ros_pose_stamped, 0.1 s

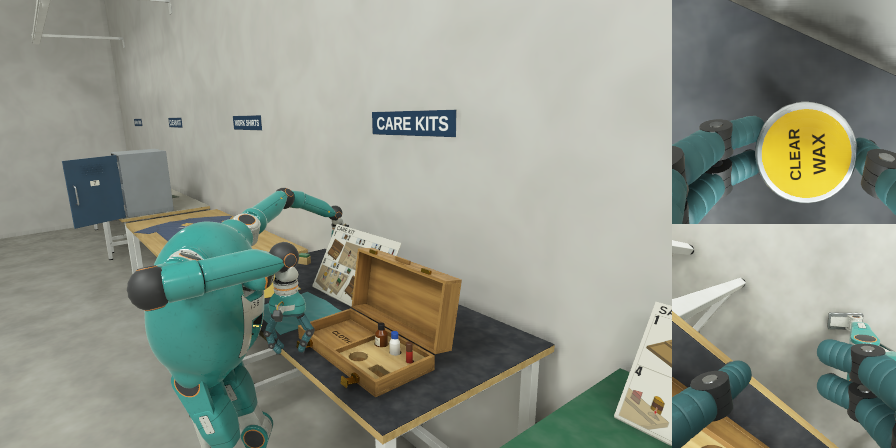R 354 -359 203, 0 0 -100, -100 -1 0, 39, tips 0 -29 145, 12 28 147, -12 28 147. L 307 813 65, 11 26 -96, 90 -43 -2, 50, tips 0 47 145, 12 -19 147, -12 -20 147. Base. Camera 665 -1370 775, -17 95 -24, 99 17 -4
right_pose: {position: {x: 0.3536, y: -0.3589, z: 0.2029}, orientation: {x: 0.711, y: -0.703, z: -0.001, w: 0.001}}
right_gripper: {position: 0.0393}
right_thumb: {thumb_x: 0.0000, thumb_y: -0.0285, thumb_z: 0.1451}
right_index: {index_x: 0.0115, index_y: 0.0278, index_z: 0.1466}
right_middle: {middle_x: -0.0115, middle_y: 0.0278, middle_z: 0.1466}
left_pose: {position: {x: 0.3068, y: 0.8134, z: 0.0646}, orientation: {x: -0.839, y: -0.526, z: -0.116, w: 0.082}}
left_gripper: {position: 0.0501}
left_thumb: {thumb_x: 0.0000, thumb_y: 0.0474, thumb_z: 0.1454}
left_index: {index_x: 0.0115, index_y: -0.0193, index_z: 0.1468}
left_middle: {middle_x: -0.0115, middle_y: -0.0202, middle_z: 0.1466}
base: {forward: 0.0000, left: 0.0000, turn_left: 0.000}

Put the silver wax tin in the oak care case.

right_pose: {position: {x: 0.3533, y: -0.3592, z: 0.2029}, orientation: {x: 0.711, y: -0.703, z: -0.001, w: 0.001}}
right_gripper: {position: 0.0398}
right_thumb: {thumb_x: 0.0000, thumb_y: -0.0288, thumb_z: 0.1452}
right_index: {index_x: 0.0115, index_y: 0.0282, index_z: 0.1467}
right_middle: {middle_x: -0.0115, middle_y: 0.0282, middle_z: 0.1467}
left_pose: {position: {x: 0.2765, y: 0.7958, z: 0.1079}, orientation: {x: -0.873, y: -0.470, z: -0.098, w: 0.084}}
left_gripper: {position: 0.0354}
left_thumb: {thumb_x: 0.0000, thumb_y: 0.0351, thumb_z: 0.1447}
left_index: {index_x: 0.0115, index_y: -0.0087, index_z: 0.1432}
left_middle: {middle_x: -0.0115, middle_y: -0.0105, middle_z: 0.1437}
base: {forward: 0.0001, left: -0.0001, turn_left: 0.000}
